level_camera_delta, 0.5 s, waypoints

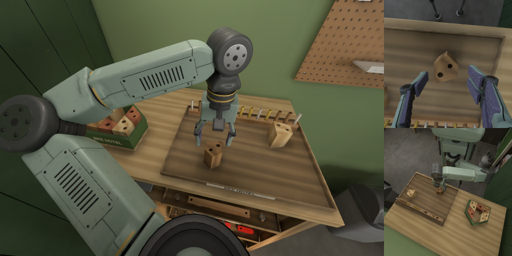R 66 333 287, 0 100 -1, -99 0 15, 76. Base. Head 2 45. Camera 451, 0 70 71, 100 0 0

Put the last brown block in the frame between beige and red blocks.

R508505499500507499500
